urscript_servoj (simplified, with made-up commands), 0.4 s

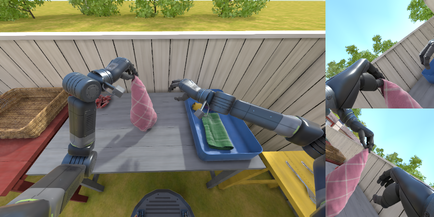R joints 73 53 -76 116 24 -20 55, 527 -56 1051, 50 50 -71, 50 50 71, 34, tips 15 22 124, 21 71 126, 4 71 125, -13 72 122, -28 74 109. L joints 42 17 -10 123 30 -72 8, 545 126 1142, 65 -29 -70, -64 29 -71, 0, tips 16 -44 124, 22 -51 126, 6 -48 126, -12 -47 122, -27 -49 110. Torso joints 291. Base. Head 0 43. Camera 96 -1 1384, 70 0 -71, 0 -100 0
right: servoj([1.2664, 0.9212, -1.3259, 2.0222, 0.4137, -0.3421, 0.9626])
right: rq_move(165)
right: set_thumb([0.015, 0.022, 0.124])
right: set_index([0.021, 0.071, 0.126])
right: set_middle([0.004, 0.071, 0.125])
right: set_ring([-0.013, 0.072, 0.122])
right: set_little([-0.028, 0.074, 0.109])
left: servoj([0.7323, 0.2974, -0.1748, 2.1457, 0.5238, -1.2596, 0.1361])
left: rq_move(255)
left: set_thumb([0.016, -0.044, 0.124])
left: set_index([0.022, -0.051, 0.126])
left: set_middle([0.006, -0.048, 0.126])
left: set_ring([-0.012, -0.047, 0.122])
left: set_little([-0.027, -0.049, 0.110])
set_torso([0.291])
set_base([0.000, 0.000, 0.0000])
set_head([-0.0004, 0.7496])

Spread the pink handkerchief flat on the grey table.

right: servoj([1.2667, 0.9209, -1.3265, 2.0211, 0.4142, -0.3412, 0.9623])
right: rq_move(164)
right: set_little([-0.027, 0.074, 0.109])
left: servoj([0.8207, 0.2624, -0.2089, 2.1472, 0.4148, -1.3660, 0.2119])
left: set_thumb([0.020, -0.078, 0.105])
left: set_index([0.019, -0.029, 0.116])
left: set_middle([0.005, -0.037, 0.120])
set_base([0.000, 0.000, -0.0001])
